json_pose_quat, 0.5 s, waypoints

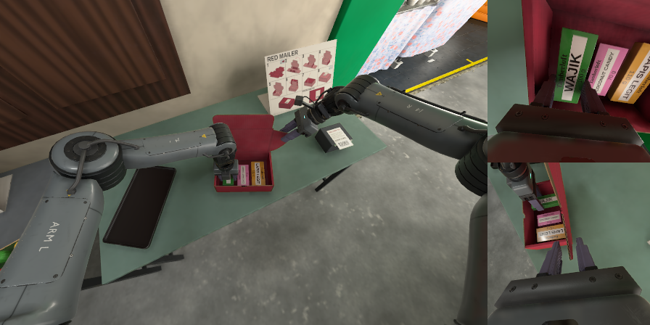R 629 -162 202, -2 61 -79, 100 2 -1, 30. L 514 69 47, -1 0 -100, 1 -100 0, 48. Base. Head 0 62. Camera 224 0 732, 47 0 -88, 0 -100 0
{"right": {"position": [0.629, -0.162, 0.202], "rotation": [0.234, -0.663, -0.674, -0.225], "gripper": 0.030}, "left": {"position": [0.514, 0.069, 0.047], "rotation": [0.001, 1.000, 0.007, -0.003], "gripper": 0.048}, "base": [0.000, 0.000, 0.000], "head": [0.000, 1.082]}

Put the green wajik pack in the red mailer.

{"right": {"position": [0.628, -0.101, 0.190], "rotation": [0.233, -0.664, -0.674, -0.227]}, "left": {"position": [0.515, 0.069, 0.021], "rotation": [0.001, 1.000, 0.008, -0.002], "gripper": 0.063}}
